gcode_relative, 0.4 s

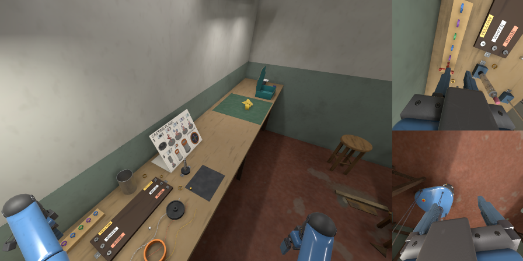R 368 -402 121, 0 0 -100, 0 -100 0, 94. L 393 590 164, 0 0 -100, -39 -92 0, 34. Base. Camera 117 2 911, 80 1 -60, 2 -100 0

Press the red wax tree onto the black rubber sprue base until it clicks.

T2 G91 G1 X-33.5 Y47.5 Z-21.8 A-0.1 B-0.2 C-4.0 S34.0
